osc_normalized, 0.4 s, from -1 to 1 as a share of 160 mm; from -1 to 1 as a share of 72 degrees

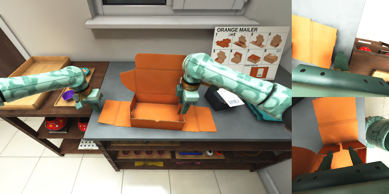R 532 -147 843, -1 1 -100, -100 -3 1, 50. L 548 257 776, -1 -16 -99, 4 99 -16, 0. Base. Head 2 48. Camera 177 4 1291, 67 2 -74, 3 -100 0

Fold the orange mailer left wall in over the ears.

[0.000, 0.000, 0.000, 0.000, 0.000, 0.000, 0.06, -0.006, -0.102, -0.007, -0.015, -0.001, 0.000, 1.00, 0.000, 0.000, 0.000, 0.000, 0.000]
